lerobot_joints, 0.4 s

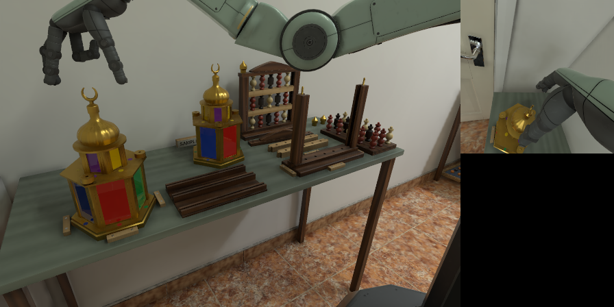R joints 21 63 61 13 -88 0, 853 -211 326, 4 19 -98, 97 -23 0, 115, tips 19 -13 147, 31 121 150, 8 125 150, -13 49 80. Torso joints 579. Base. Camera 679 383 423, -16 -89 -43, -98 19 -1
{"j1.pos": 20.9, "j2.pos": 63.4, "j3.pos": 61.0, "j4.pos": 13.3, "j5.pos": -88.1, "j6.pos": 0.2, "grip.pos": 100, "thumb_x.pos": 19.4, "thumb_y.pos": -12.9, "thumb_z.pos": 147.5, "index_x.pos": 30.7, "index_y.pos": 121.4, "index_z.pos": 150.4, "middle_x.pos": 7.9, "middle_y.pos": 124.9, "middle_z.pos": 149.6, "ring_x.pos": -13.5, "ring_y.pos": 48.8, "ring_z.pos": 79.6, "t1.pos": 579.0, "forward.pos": 0.0, "left.pos": 0.0, "turn_left.pos": 0.0}

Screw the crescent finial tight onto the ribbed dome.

{"j1.pos": 19.6, "j2.pos": 63.1, "j3.pos": 62.8, "j4.pos": 8.8, "j5.pos": -89.0, "j6.pos": 3.5, "grip.pos": 80, "thumb_x.pos": 19.3, "thumb_y.pos": 1.3, "thumb_z.pos": 148.4, "index_x.pos": 30.5, "index_y.pos": 111.3, "index_z.pos": 149.3, "middle_x.pos": 7.8, "middle_y.pos": 107.6, "middle_z.pos": 149.6, "ring_x.pos": -13.5, "ring_y.pos": 48.8, "ring_z.pos": 79.8, "t1.pos": 579.0, "forward.pos": 0.0, "left.pos": 0.0, "turn_left.pos": 0.0}
